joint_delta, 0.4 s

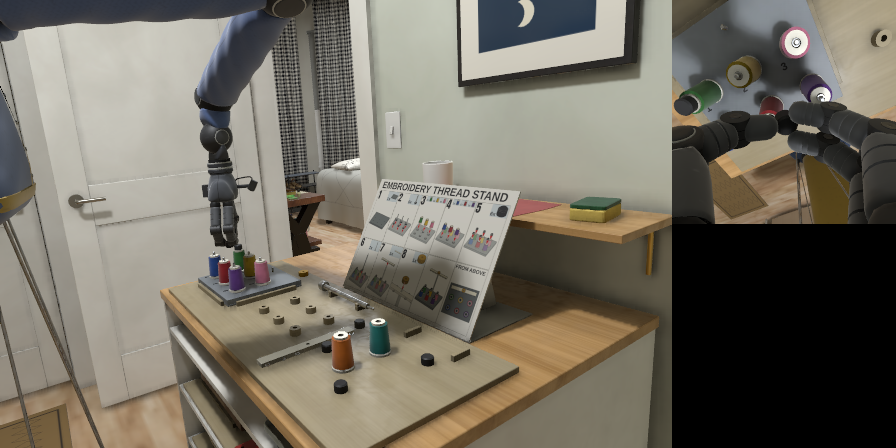R joints 94 13 -112 116 -69 -5 -55, 568 60 145, 0 0 -100, -40 -92 1, 9, tips 0 -17 158, 15 14 160, -15 15 161. Torso joints 825. Camera 344 -1099 422, 40 89 -21, 90 -42 -8

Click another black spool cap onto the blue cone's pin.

R495399517462493516678491t500505497i500495498m500493497 T497
